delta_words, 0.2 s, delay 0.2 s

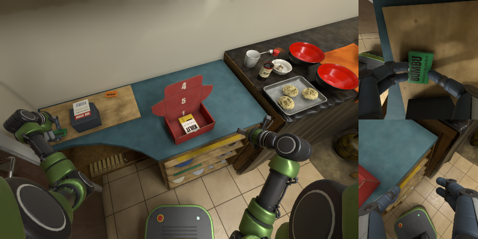R 314 645 330, 21 85 49, 92 0 -39, 73, tips 0 -46 146, 12 44 147, -12 44 146. L -614 760 401, 0 100 0, -23 0 97, 33, tips 0 26 129, 12 -25 130, -12 -25 130. Base. Head 0 57. Camera 778, 0 84 54, 100 0 0

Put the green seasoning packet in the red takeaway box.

R right 0 open 1t500500500i500500500m500500500 L up 17 close 15t500496499i500503499m500503499 B500500500
